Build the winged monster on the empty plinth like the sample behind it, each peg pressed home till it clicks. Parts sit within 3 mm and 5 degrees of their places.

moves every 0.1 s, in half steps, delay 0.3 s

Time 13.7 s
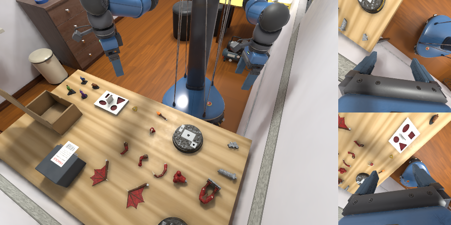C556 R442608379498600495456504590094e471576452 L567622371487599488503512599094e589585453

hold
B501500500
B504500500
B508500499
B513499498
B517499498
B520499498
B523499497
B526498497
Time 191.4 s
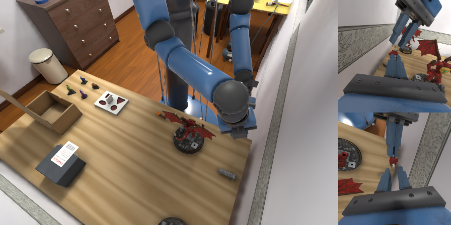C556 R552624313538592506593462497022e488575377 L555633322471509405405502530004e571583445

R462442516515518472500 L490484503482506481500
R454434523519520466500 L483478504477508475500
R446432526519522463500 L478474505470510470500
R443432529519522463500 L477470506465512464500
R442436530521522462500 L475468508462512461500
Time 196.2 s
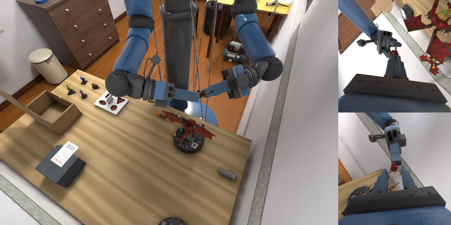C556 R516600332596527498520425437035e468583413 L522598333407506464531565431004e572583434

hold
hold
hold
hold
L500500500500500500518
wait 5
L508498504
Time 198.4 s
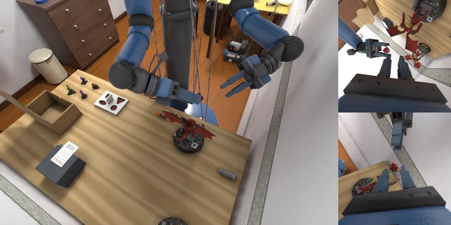C556 R517604332588547494535427441034e468583414 L541603339418539457558553437022e571583441

R497526497483506555500 L563532513508486444500
R495526497483506555500 L564530515508488444500
R495524497483506555500 L561526514508488447500
R493522495483506555500 L557524512508488450500
R493522495483504555500 L550520510506490456500
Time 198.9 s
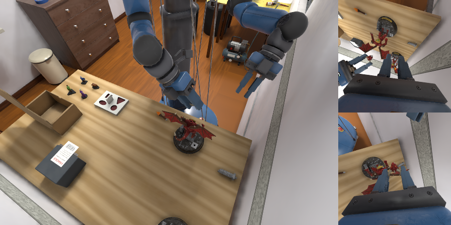C556 R517611331553582480566445449034e466583417 L558611343455577454584518449022e570583446

R492520496483504555500 L542514510505492465500
R492518496485506554500 L532512507504494473500
R492516496487506550500 L522508505503496482500
R492512496488504541500 L513504503502498490500
R495510497490504532500 L504502502502498496500
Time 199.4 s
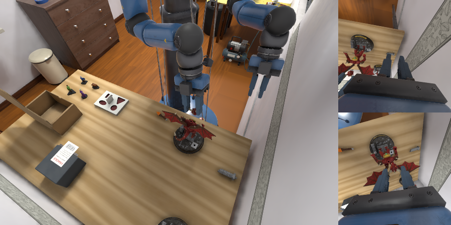C556 R515617330505593465585478451034e465583413 L572617346494590457589485457022e571583449

R497514500494502521500
R498520501498500510500
R500518500
R500510500
hold
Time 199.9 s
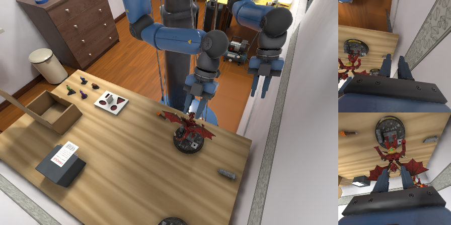C556 R514622329475587457586500450034e469583408 L574618346501591458589480459022e571583449

hold
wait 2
R500504500500502500500
R500508500
R502508499500502500500
R502506499
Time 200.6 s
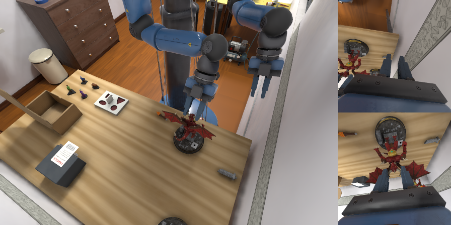C556 R514624329475587457586500449034e469583408 L574618346501591458589480459022e571583449

R500506500
R500508500
hold
hold
R500510500
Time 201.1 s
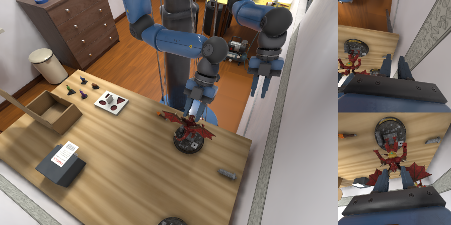C556 R514626329474587457586500448034e470583407 L574618346501591458589480459022e571583449

R500516500503500500500
R500520500
R500522500503500497500
R500520500
R500524500
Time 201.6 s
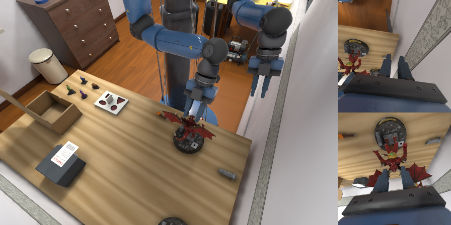C556 R514627329474586457586500448034e470583407 L574618347501591458589480459022e571583449

R500524500504500499500
hold
hold
R500512500502500499500 L502500496
R500502500500500500518
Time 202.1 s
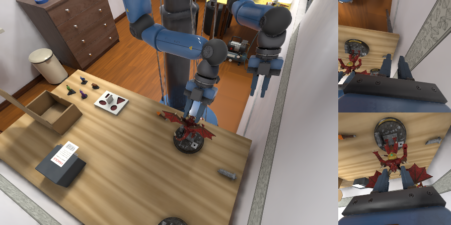C556 R514627329474586457585500448034e470583407 L574618347501591458589480459022e571583449

R500500500
hold
hold
hold
hold
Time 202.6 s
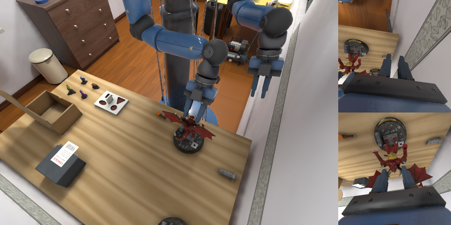C556 R514627329474586457585500448046e470584407 L574618346501591458589480459022e571583449

R500496500
R504484507
R507468518500498500470
R499458527506486501500
R485454536513472503500
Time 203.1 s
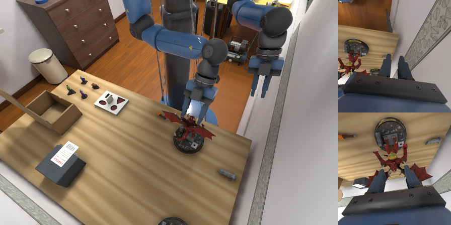C556 R514626330474586457585500448052e470583407 L574618346501591458589480459022e571583449

R463460543517460504500
R447474546519454505500
R442502546521450503500
R445532543521450503500
R457556536521450503500
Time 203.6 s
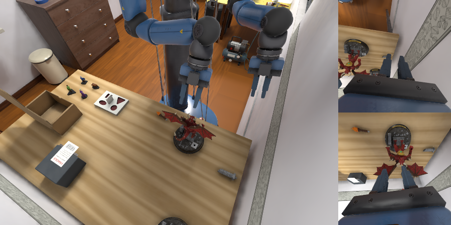C556 R509616339482590460595505470031e464583412 L574618346501591458589480459022e571583449

R467570530519450505500
R474576524519450505500
R475578523522448505500
R472580523522448505500
R474578522519450505500
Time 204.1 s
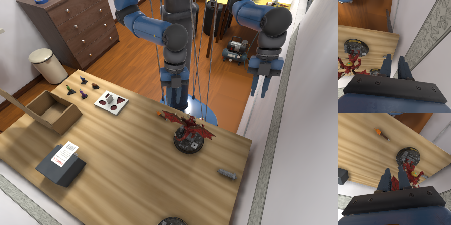C556 R497628349495596474598510519022e454580428 L574618346501591458589480459022e571583449

R477572522518454503500
R480564519517458502500
R482554515515464503500
R486544511511472504500
R492532506507484502500
